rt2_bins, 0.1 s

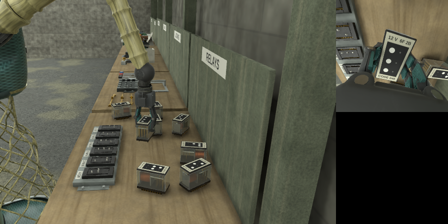R 589 -623 1001, 1 -1 -100, 70 -71 1, 56. Base. Camera 57 -1673 1481, 49 80 -34, 85 -52 1

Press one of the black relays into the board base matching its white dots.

0 112 133 128 128 128 96 153 128 128 128
